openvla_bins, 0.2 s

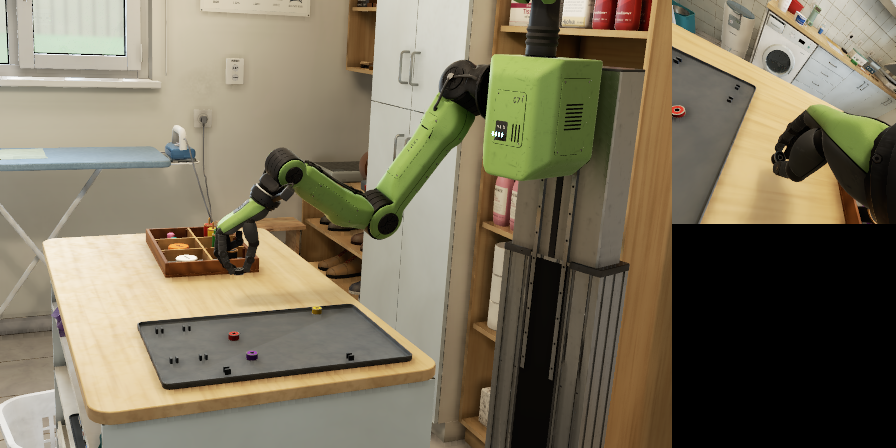R -199 86 1667, 2 97 22, -99 5 -11, 13, tips 15 31 125, 24 60 126, 6 57 125, -10 42 57. Base. Camera 574, 5 -97 -24

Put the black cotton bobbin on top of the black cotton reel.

121 113 167 127 175 137 0 128 128 128 128 128 128 128 128 128 128 128 128 128 128 128
